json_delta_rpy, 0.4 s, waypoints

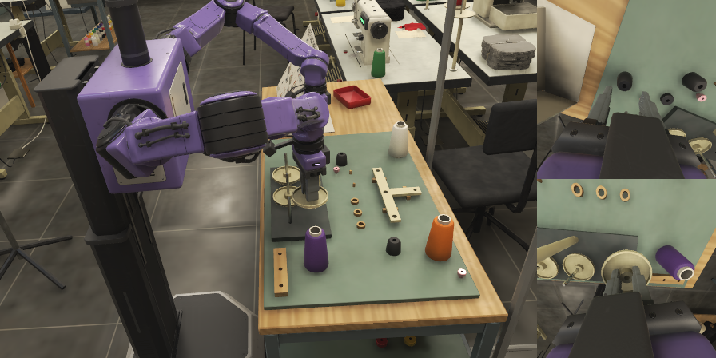R 419 -129 942, 0 0 -100, 24 -97 0, 23. L 484 307 879, 0 0 -100, 23 -97 0, 50. Base. Camera 343 -995 1589, -2 82 -57, 100 -3 -8

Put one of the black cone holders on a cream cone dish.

{"right": {"position": {"x": -13.8, "y": 8.0, "z": -0.3}, "grip": 0.00}, "left": {"position": {"x": 5.2, "y": 6.1, "z": -26.8}, "rotation": {"roll": 0.3, "pitch": -0.3, "yaw": 0.6}}, "base": {"forward": -0.1, "left": 0.0, "turn_left": 0.0}}
